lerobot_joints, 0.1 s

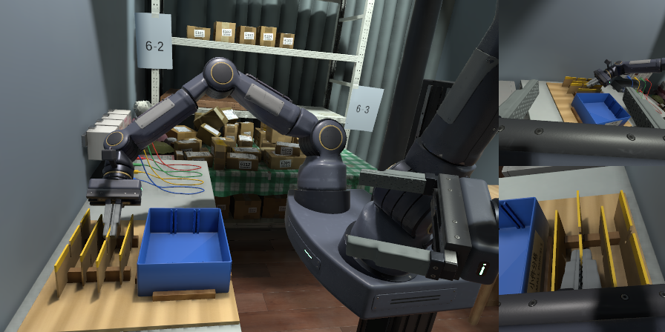R joints 1 62 3 66 35 55 71, 613 -9 883, 3 78 -63, 100 -5 0, 2. L joints 21 -5 -59 123 63 97 57, 279 373 1121, 82 -57 -7, -52 -80 31, 110. Torso joints 506. Base. Camera 499 681 1276, -24 -92 -32, -97 22 9
{"right_j1.pos": 1.2, "right_j2.pos": 62.4, "right_j3.pos": 3.4, "right_j4.pos": 66.0, "right_j5.pos": 35.1, "right_j6.pos": 54.7, "right_j7.pos": 71.1, "right_grip.pos": 2, "left_j1.pos": 20.7, "left_j2.pos": -5.0, "left_j3.pos": -58.7, "left_j4.pos": 123.4, "left_j5.pos": 62.5, "left_j6.pos": 97.4, "left_j7.pos": 56.5, "left_grip.pos": 100, "t1.pos": 506.5, "forward.pos": 0.0, "left.pos": 0.0, "turn_left.pos": 0.0}

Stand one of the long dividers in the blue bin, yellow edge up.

{"right_j1.pos": -0.3, "right_j2.pos": 59.0, "right_j3.pos": 2.9, "right_j4.pos": 66.2, "right_j5.pos": 34.7, "right_j6.pos": 56.8, "right_j7.pos": 74.1, "right_grip.pos": 0, "left_j1.pos": 20.7, "left_j2.pos": -4.9, "left_j3.pos": -58.7, "left_j4.pos": 123.4, "left_j5.pos": 62.5, "left_j6.pos": 97.4, "left_j7.pos": 56.5, "left_grip.pos": 100, "t1.pos": 506.6, "forward.pos": 0.0, "left.pos": 0.1, "turn_left.pos": 0.0}
